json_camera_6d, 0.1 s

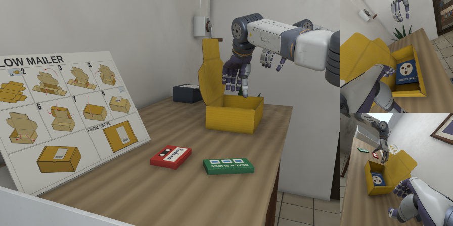R 434 -196 1248, -28 96 9, -86 -21 -47, 40, tips 15 19 124, 21 74 125, 4 74 125, -13 75 122, -28 77 109. L 228 -71 966, 0 97 26, 1 26 -97, 96, tips 15 19 119, 21 -107 123, 4 -108 125, -12 -108 121, -28 -106 101. Base. Camera 1079, 0 -97 -24
{"right": {"position": [0.434, -0.196, 1.248], "rotation": [0.434, 0.210, -0.876, -0.856, -0.206, -0.474], "gripper": 0.040, "thumb": [0.015, 0.019, 0.124], "index": [0.021, 0.074, 0.125], "middle": [0.004, 0.074, 0.125], "ring": [-0.013, 0.075, 0.122], "little": [-0.028, 0.077, 0.109]}, "left": {"position": [0.228, -0.071, 0.966], "rotation": [1.000, -0.001, 0.008, 0.008, 0.256, -0.967], "gripper": 0.096, "thumb": [0.015, 0.019, 0.119], "index": [0.021, -0.107, 0.123], "middle": [0.004, -0.108, 0.125], "ring": [-0.012, -0.108, 0.121], "little": [-0.028, -0.106, 0.101]}, "base": [0.000, 0.000, 0.000]}

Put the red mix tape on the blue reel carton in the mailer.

{"right": {"position": [0.434, -0.196, 1.249], "rotation": [0.434, 0.210, -0.876, -0.857, -0.205, -0.474], "gripper": 0.040, "thumb": [0.015, 0.018, 0.124], "index": [0.021, 0.074, 0.125], "middle": [0.004, 0.074, 0.125], "ring": [-0.013, 0.075, 0.122], "little": [-0.028, 0.077, 0.109]}, "left": {"position": [0.214, -0.055, 0.905], "rotation": [0.970, -0.064, 0.233, 0.242, 0.240, -0.940], "gripper": 0.096, "thumb": [0.015, 0.013, 0.122], "index": [0.021, -0.105, 0.125], "middle": [0.004, -0.106, 0.125], "ring": [-0.012, -0.106, 0.121], "little": [-0.028, -0.105, 0.102]}, "base": [0.000, 0.000, 0.000]}
